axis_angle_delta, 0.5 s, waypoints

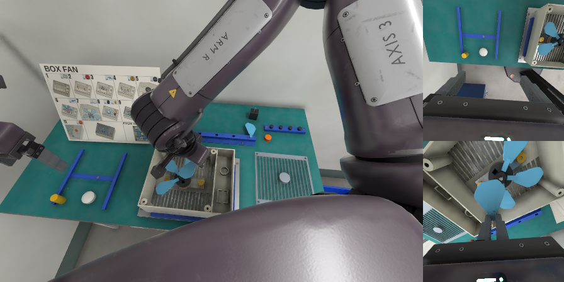R 376 -57 153, 16 -21 -96, 80 61 0, 9. L 400 287 298, 0 -1 -100, -42 -91 0, 110. Base. Camera 121 -20 651, 51 -17 -85, -32 -95 0

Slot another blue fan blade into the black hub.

right position: -3.7 5.9 -2.4; rotation: 0.01 0.03 1.00 44.4; gripper: 0.0
left position: 0.0 0.0 0.0
base: 0.0 0.0 0.0
